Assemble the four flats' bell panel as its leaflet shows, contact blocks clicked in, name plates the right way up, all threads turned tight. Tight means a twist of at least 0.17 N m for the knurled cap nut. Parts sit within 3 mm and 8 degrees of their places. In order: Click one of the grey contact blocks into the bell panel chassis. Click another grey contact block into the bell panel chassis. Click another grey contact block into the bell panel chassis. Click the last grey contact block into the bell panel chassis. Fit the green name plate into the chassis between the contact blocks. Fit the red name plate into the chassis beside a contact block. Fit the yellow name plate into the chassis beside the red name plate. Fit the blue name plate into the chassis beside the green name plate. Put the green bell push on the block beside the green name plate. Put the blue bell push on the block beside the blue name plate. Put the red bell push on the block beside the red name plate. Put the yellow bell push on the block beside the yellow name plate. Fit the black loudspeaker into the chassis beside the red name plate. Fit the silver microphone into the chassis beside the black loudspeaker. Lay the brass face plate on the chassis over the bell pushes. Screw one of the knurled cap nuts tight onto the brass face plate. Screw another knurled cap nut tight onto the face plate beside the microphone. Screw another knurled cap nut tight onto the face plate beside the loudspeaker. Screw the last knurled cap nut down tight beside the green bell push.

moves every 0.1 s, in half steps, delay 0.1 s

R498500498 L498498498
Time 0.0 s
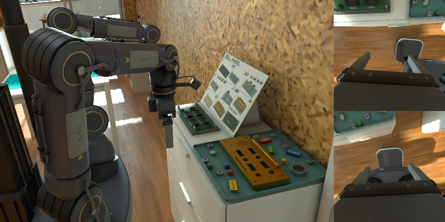C525 R494608437500600500512500401110e453531373 L482611534500600500512500401110e411534506

R499498490500502500500 L501496490500504498500
R500496476500504500500 L506490474500508494500
R500490448500508500500 L514480451499516490500
R502486420500514500500 L523472427497526484500
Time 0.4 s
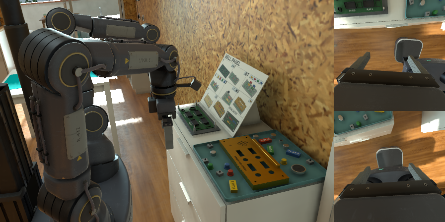C525 R495608434500600500510500400110e453531372 L483610531502600500508499400110e410534505

R501484400500518500500 L528466414497532480500
R504482394500518500500 L529466408497534480500
R502482392500518500500 L529466408497534480500
R504482392500518500500 L529466408497534480500
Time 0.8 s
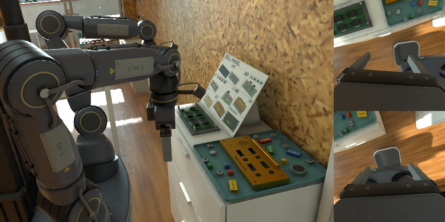C525 R495605414500600500498500400110e445533358 L489603513515599496486498401110e404535505

R504482390498520500500 L526466412497532482500
R504482390498520500500 L524470421495528484500
R504482392498520500500 L518478441497520486500
R504482394500518500500 L513484463499514490500
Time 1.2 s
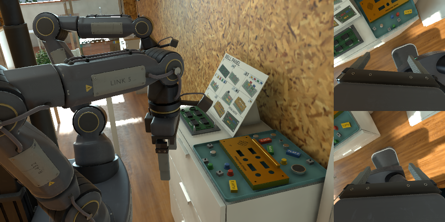C525 R496601392500600501484501401110e435537346 L494597496526596490465499406110e401537506

R504482394500518500500 L505490480498508496500
R504482392498518500500e464518475
R504482392498518500500e469516482
R504482392498520500500e473512488
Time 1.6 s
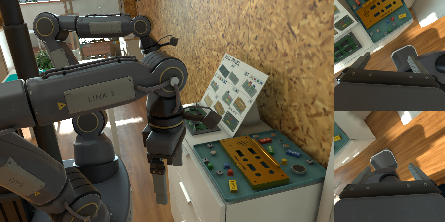C525 R497597367500600501470501405110e424542339 L496595493528595488460500408110e401537507

R504482394498520500500e478508496
R505482396498518500500e486502501
R505484404498516500500e494500506
R504486420498514500500 L500500500
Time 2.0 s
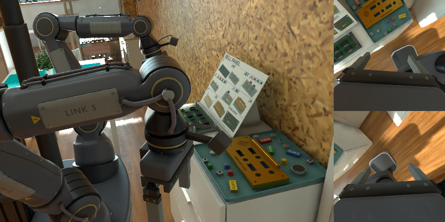C525 R498594348500600501459501409110e421543339 L496595493528595488460500408110e401537507

R502490440498510500500
R503492464498506500500
R501496482498504500500
hold
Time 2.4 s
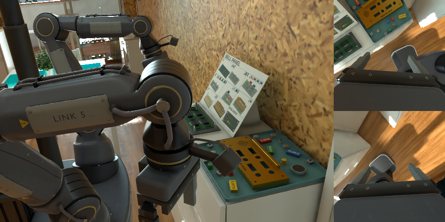C525 R499592337500600500453500412110e421543340 L496595493528595488460500408110e401537507

hold
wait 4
R498498502
hold
hold
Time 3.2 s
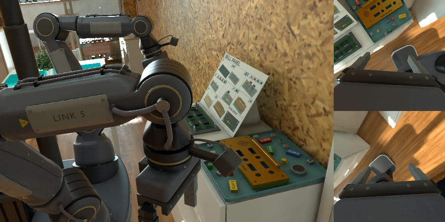C525 R498592337500600500452500412110e421543340 L496595493528595488460500408110e401537507

hold
B501502503
B505507512
B510513524
R502498504500500500500 B515520538
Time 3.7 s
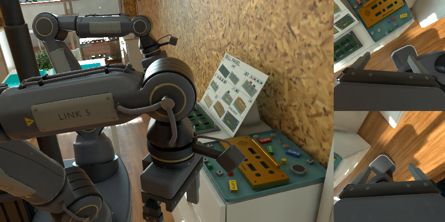C525 R501592340500600500454500411110e423543341 L495595495528595489462500407110e401537508

B519527549
B523534559
B526539568
B528542574
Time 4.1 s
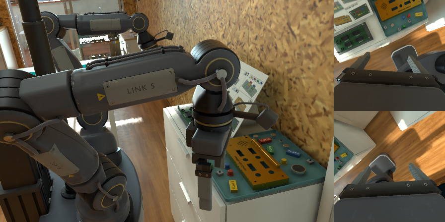C525 R520592366500600500468500405110e440543354 L491595519530595493476500403110e397537516

B529544579
B530546581
B530547583
B530545580
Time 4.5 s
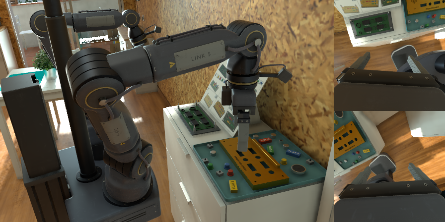C525 R541592411500600500490500401110e465543381 L479595554531595499498500400110e387537529

B529544579
B527540571
B524535563
B521531556
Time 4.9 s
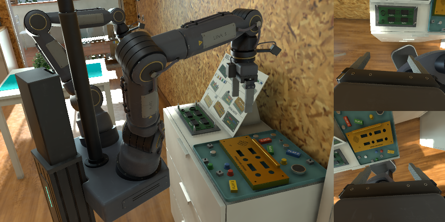C525 R551592457500600500511500401110e484543411 L460595583530595506520500402110e375537540

B517524544
B513518533
B508511519
hold
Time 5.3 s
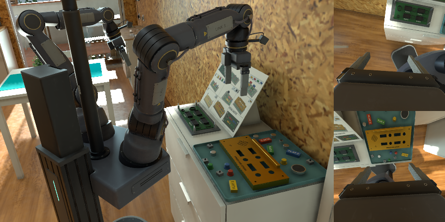C525 R552592483500600500523500403110e492543432 L447595597529595509531500405110e367537544

hold
hold
hold
hold
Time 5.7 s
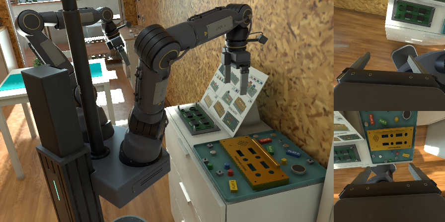C525 R552592483500600500523500403110e492543434 L446595597529595510532500405110e366537545

hold
hold
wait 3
R510510499500500500460
R524522496500498498460
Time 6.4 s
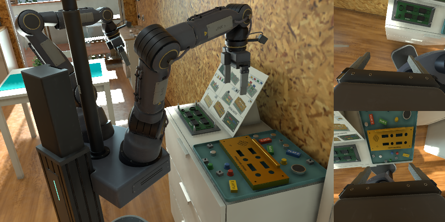C525 R552592483500600500523500403110e492543434 L446595597529595510532500405110e366537545

R547544493500498496460
R565560493502496496460
R577570491502496496460
R581574492502496494460
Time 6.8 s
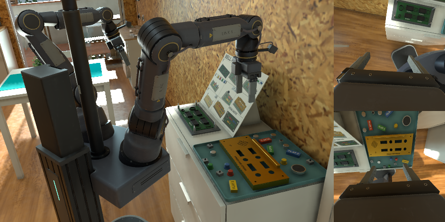C525 R563602482501600501526501403070e494540440 L446595597529595510532500405110e366537545

R581574490500496494469
R581574488500494494500
R585574488501494492500
R585576486503496492500
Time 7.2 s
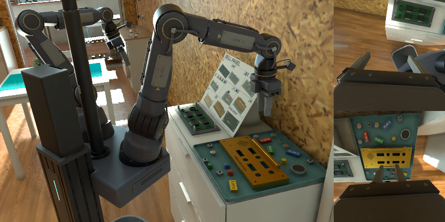C525 R580618480504600502529500404032e502534467 L446595598529595510532500405110e366537545

R583576486502496494500
R583576488502496494500
R583576490503496492500
R581576490503496492500
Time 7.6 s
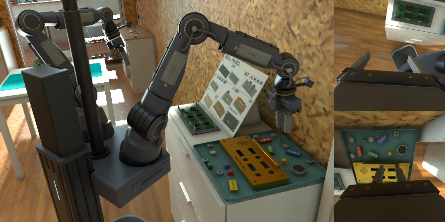C525 R597633478508600503532500405032e519541485 L446595598529595510532500405110e366537545

R577576489502494494500
R577576489502494494500
R563566492
R551556494500498494500
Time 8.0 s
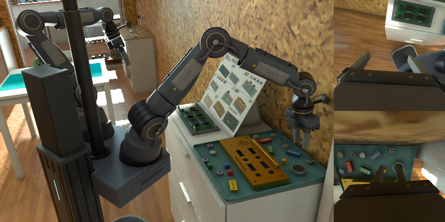C525 R613649476511599504535500406032e536554489 L446595598529595510532500405110e366537545

R532538496
R516524499
R504510500502498498500
hold
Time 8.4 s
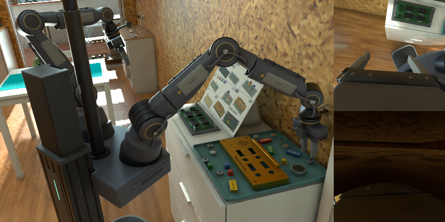C525 R619657475513599505536500407032e543563489 L446595597529595510532500405110e366537545

hold
hold
hold
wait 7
R498510502500502500500
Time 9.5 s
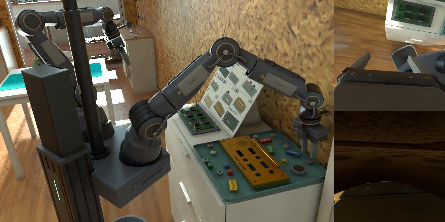C525 R619657475513599505536500407032e544563488 L446595598529595510532500405110e366537545

R498524502
R498538502
R500540502
R500536500
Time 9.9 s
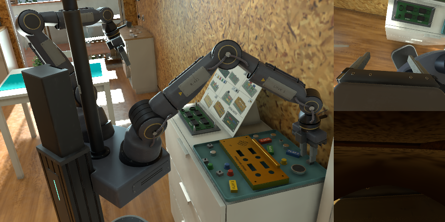C525 R619663476513599505535500407032e545565488 L446595598529595510532500405110e366537545

R498524500
hold
hold
R498498500
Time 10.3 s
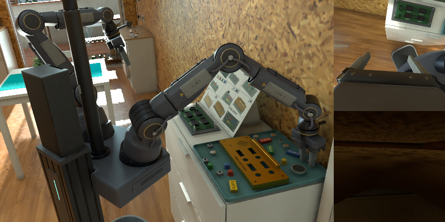C525 R619667476513599505536500407032e547568489 L446595597529595510532500405110e366537545

R498498500500502500468
hold
R498498500500500500500
hold
hold
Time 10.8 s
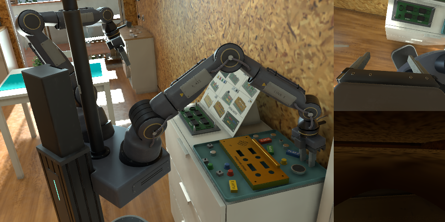C525 R619667476513599505535500406024e547568489 L446595598529595510532500405110e366537545

hold
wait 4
R498482500
R496464502500498500500e487484507
R483438509500488500500
